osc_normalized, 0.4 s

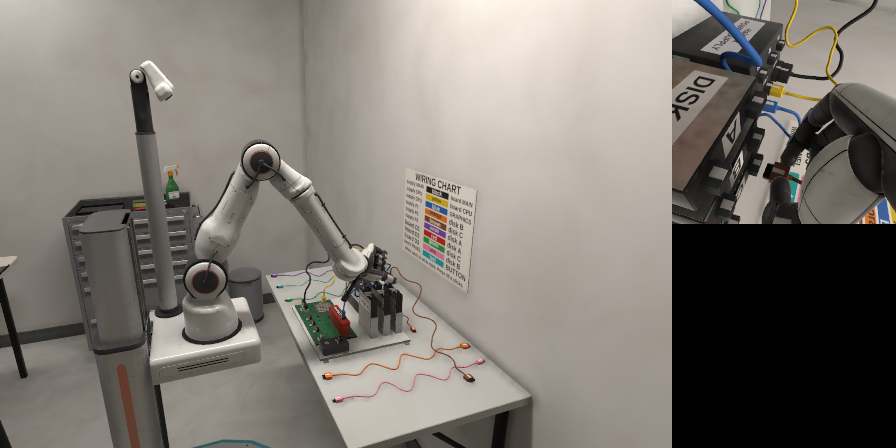R 694 88 195, 89 1 -46, 1 100 5, 7, tips 25 46 155, 25 84 157, 9 64 89, -14 60 80, -31 60 72. Base. Camera 33 -1144 814, 33 90 -29, 94 -35 -1

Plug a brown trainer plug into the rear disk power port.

[-0.018, 0.010, -0.023, -0.076, 0.022, -0.013, 1.00, -0.005, 0.001, -0.009, -0.005, 0.006, 0.002, 0.000, 0.000, 0.000, 0.000, 0.000, 0.000, 0.000, 0.000, 0.000, 0.000, 0.000, 0.000]
